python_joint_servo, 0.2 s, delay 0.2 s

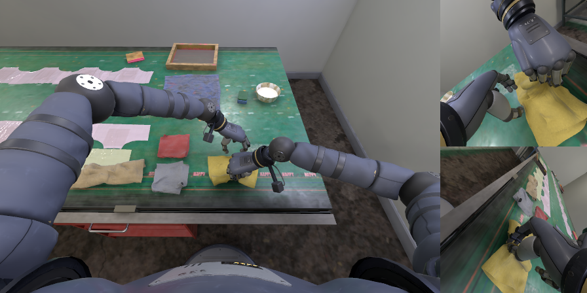R joints 47 44 -78 109 71 -46 -36, 413 -64 888, 12 3 -99, -1 100 3, 0, tips 15 40 123, 23 53 125, 5 50 125, -10 43 56, -22 42 51. L joints 86 9 -124 69 -33 34 113, 516 -57 904, -9 -2 -100, 3 100 -2, 44, tips 15 -17 124, 23 -76 125, 6 -76 126, -10 -40 66, -21 -39 59. Torso joints 799. Base. Head 0 55. Camera 122 0 1500, 57 0 -82, 0 -100 0
right.servo_j([0.823, 0.771, -1.356, 1.904, 1.245, -0.800, -0.629])
right.gripper.move(0.000)
right.move_thumb(0.015, 0.040, 0.123)
right.move_index(0.023, 0.053, 0.125)
right.move_middle(0.005, 0.050, 0.125)
right.move_ring(-0.010, 0.043, 0.056)
right.move_little(-0.022, 0.042, 0.051)
left.servo_j([1.501, 0.155, -2.172, 1.197, -0.584, 0.591, 1.976])
left.gripper.move(0.044)
left.move_thumb(0.015, -0.017, 0.124)
left.move_index(0.023, -0.076, 0.125)
left.move_middle(0.006, -0.076, 0.126)
left.move_ring(-0.010, -0.040, 0.066)
left.move_little(-0.021, -0.039, 0.059)
torso.move(0.799)
base.move(0.000, 0.000, 0.000)
head.move(0.001, 0.960)

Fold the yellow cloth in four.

right.servo_j([0.820, 0.769, -1.357, 1.898, 1.244, -0.796, -0.634])
right.move_thumb(0.017, 0.057, 0.116)
right.move_index(0.021, 0.043, 0.121)
right.move_middle(0.005, 0.041, 0.120)
right.move_little(-0.021, 0.042, 0.051)
left.servo_j([1.504, 0.157, -2.172, 1.200, -0.584, 0.592, 1.976])
left.move_thumb(0.015, -0.018, 0.124)
left.move_ring(-0.010, -0.041, 0.066)
left.move_little(-0.022, -0.039, 0.059)
